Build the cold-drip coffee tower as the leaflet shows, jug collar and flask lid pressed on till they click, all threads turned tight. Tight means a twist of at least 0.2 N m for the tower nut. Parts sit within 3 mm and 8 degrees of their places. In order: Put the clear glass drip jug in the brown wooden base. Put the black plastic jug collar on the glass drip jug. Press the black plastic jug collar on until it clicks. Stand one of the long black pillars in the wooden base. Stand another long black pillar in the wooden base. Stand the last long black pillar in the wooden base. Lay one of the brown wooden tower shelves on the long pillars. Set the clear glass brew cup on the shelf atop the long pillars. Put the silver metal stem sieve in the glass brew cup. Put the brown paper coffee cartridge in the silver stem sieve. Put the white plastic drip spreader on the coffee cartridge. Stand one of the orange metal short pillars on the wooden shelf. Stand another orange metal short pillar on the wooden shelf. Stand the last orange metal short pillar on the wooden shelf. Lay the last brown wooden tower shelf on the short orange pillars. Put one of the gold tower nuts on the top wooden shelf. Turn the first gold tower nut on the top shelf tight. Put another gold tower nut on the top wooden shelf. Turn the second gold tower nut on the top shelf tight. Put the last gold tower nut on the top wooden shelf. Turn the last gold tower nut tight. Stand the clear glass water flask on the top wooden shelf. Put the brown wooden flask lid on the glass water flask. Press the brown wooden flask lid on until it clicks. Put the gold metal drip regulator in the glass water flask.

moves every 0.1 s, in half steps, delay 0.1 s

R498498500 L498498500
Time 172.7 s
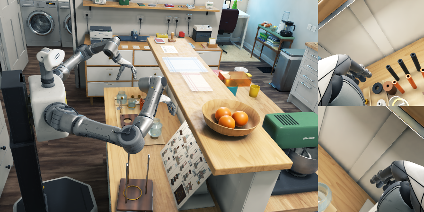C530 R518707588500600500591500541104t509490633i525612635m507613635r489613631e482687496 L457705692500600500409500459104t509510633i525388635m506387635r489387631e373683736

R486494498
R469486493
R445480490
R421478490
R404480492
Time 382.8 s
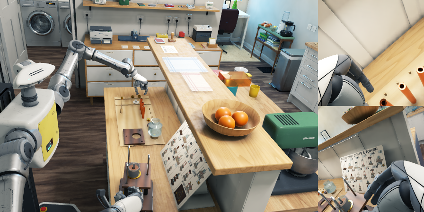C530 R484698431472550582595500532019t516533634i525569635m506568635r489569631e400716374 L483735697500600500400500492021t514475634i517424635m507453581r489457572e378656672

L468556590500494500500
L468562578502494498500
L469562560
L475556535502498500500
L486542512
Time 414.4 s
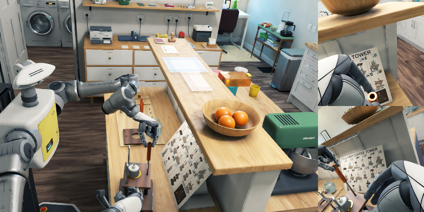C530 R484698431472550582595500532019t516533634i525569635m506568635r489569631e400716374 L503690492510591461402502479003t516463633i517435635m507452568r488454560e471668593

L498578502
L498574502
L496560501e501534504
L498542502e502526502
L497520504e502516502
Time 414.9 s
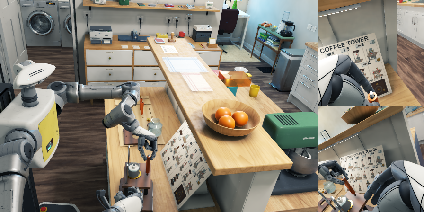C530 R484698431472550582595500532019t516533634i525569635m506568635r489569631e400716374 L503709492510592461402502479003t516463633i517435635m507452568r488454560e472680595

hold
L498500502
L498500502
Lt502492498i501509497
L498498502t500497499i500503499
L498496502t500501500i500499500
hold
Lt500501500
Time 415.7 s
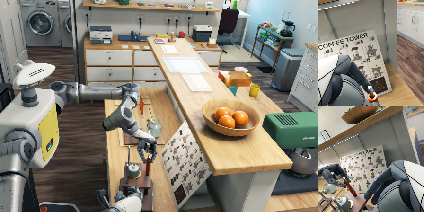C530 R484698431472550582595500532019t516533634i525569635m506568635r489569631e400716374 L503711493510591461402502479005t516464634i517434635m507452568r488454560e472682595

Lt500501500i500499500
L498496502t500503500i500497500
L498494502t499507500i500492500m500501503r500501503
L497492504t498509500i499491500m500500505r501502506
L497480504m500500506r501503507
L497470510m500500507r500501506
L495476532m500500506r500500505
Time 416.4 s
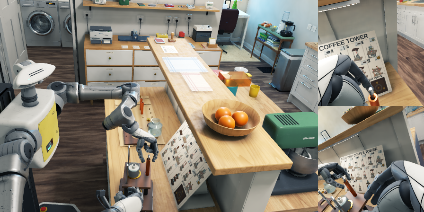C530 R484698431472550582595500532019t516533634i525569635m506568635r489569631e400716374 L503709493510591461402502479019t515473634i516424635m507452573r489456566e472681595

L493492560m500501504
L493504588500502500500t500501501m499500502r500500502e481506586
L492510606m499500502
L489512614500504500500
L489514614
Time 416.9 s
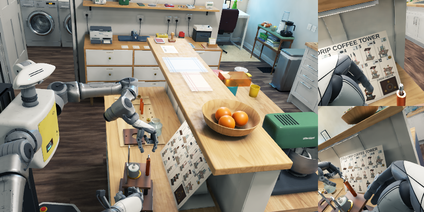C530 R484698431472550582595500532019t516533634i525569635m506568635r489569631e400716374 L502708509510591461402502480021t514475634i516423635m506453579r489456571e468681612

L489516612500504502500m500500501e445512611
L489516612e435506607
L489518614500504502500e425504608
L491518614
L491516614500504500500
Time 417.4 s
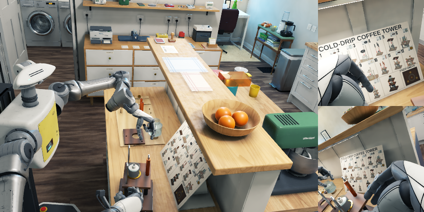C530 R484698431472550582595500532019t516533634i525569635m506568635r489569631e400716374 L499712539508591460401502483021t514475635i516423635m506453580r489456571e451684641

L489518614500504500500
L489518614500504502500
L491518612500504502500e394472569
L491518612500504500500e392464560
L491518614500504500500
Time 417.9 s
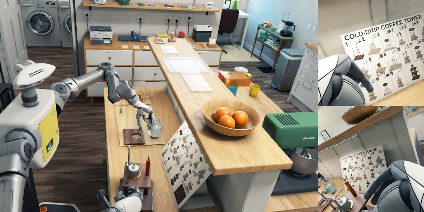C530 R484698431472550582595500532019t516533634i525569635m506568635r489569631e400716374 L497717568506591459401501487021t514475635i516423635m506453580r489456571e424681664

L491518614498506500500
L489520612
L489518612500504500500
L489518612500504502500
L491518612500504502500
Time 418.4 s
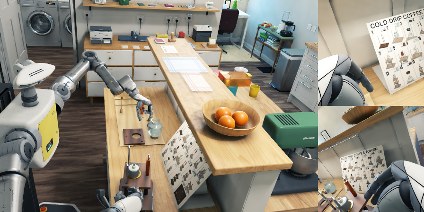C530 R484698431472550582595500532019t516533634i525569635m506568635r489569631e400716374 L494723598505591459400501492021t514475635i516423635m506453580r489456571e397669673

L491520612500504500500
L491520614500504500500
L489518612500504500500
L489518612
L489520612502504500500
